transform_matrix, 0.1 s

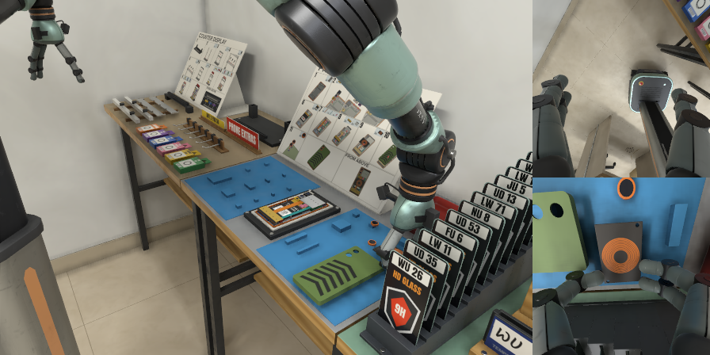R 207 -624 798, 0 0 -100, 77 -64 0, 39, tips 0 -28 129, 12 28 131, -12 28 131. L 469 331 1028, 0 0 -100, 0 -100 0, 126, tips 0 75 145, 12 -74 147, -12 -74 147. Base. Camera -427 -546 1283, 85 26 -46, 29 -96 0
right matrix: 0.644 0.765 -0.002 0.207 0.765 -0.644 0.000 -0.624 -0.001 -0.001 -1.000 0.798; gripper: 0.039; thumb: 0.000 -0.028 0.129; index: 0.012 0.028 0.131; middle: -0.012 0.028 0.131
left matrix: 1.000 0.000 -0.001 0.469 0.000 -1.000 0.000 0.331 -0.001 0.000 -1.000 1.028; gripper: 0.126; thumb: 0.000 0.075 0.145; index: 0.012 -0.074 0.147; middle: -0.012 -0.074 0.147
base: 0.000 0.000 0.000

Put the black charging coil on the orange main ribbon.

right matrix: 0.643 0.766 -0.002 0.220 0.766 -0.643 0.001 -0.595 -0.001 -0.002 -1.000 0.814; gripper: 0.024; thumb: 0.000 -0.026 0.129; index: 0.012 0.026 0.130; middle: -0.012 0.026 0.130
left matrix: 1.000 0.000 -0.001 0.469 0.000 -1.000 -0.001 0.332 -0.001 0.001 -1.000 1.028
